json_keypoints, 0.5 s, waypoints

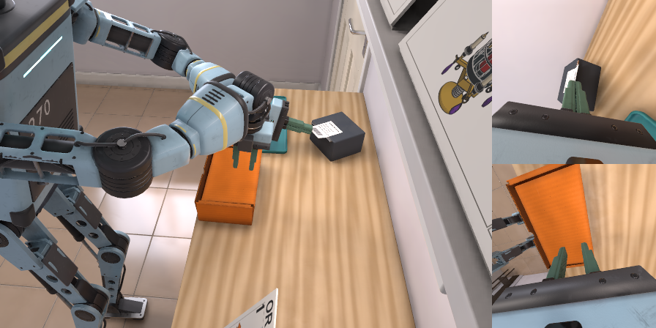R 534 12 131, -9 2 -100, 100 -2 -9, 28. L 696 230 84, 97 -5 -22, -23 -15 -96, 0. Base. Camera 613 -734 811, -7 74 -67, 99 10 0
{"right": {"points": [544.6, 9.4, 250.9, 510.0, 12.2, 133.5, 557.9, 11.1, 129.3]}, "left": {"points": [579.3, 235.6, 110.9, 693.8, 228.1, 74.5, 698.4, 231.2, 94.0]}, "base": [0.0, 0.0, 0.000]}

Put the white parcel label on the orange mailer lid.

{"right": {"points": [561.8, -2.1, 259.0, 542.4, 1.2, 140.2, 562.5, 0.8, 138.7]}, "left": {"points": [480.7, 234.7, 160.3, 595.0, 226.1, 123.1, 599.7, 229.1, 142.3]}, "base": [-0.2, 0.0, 0.000]}
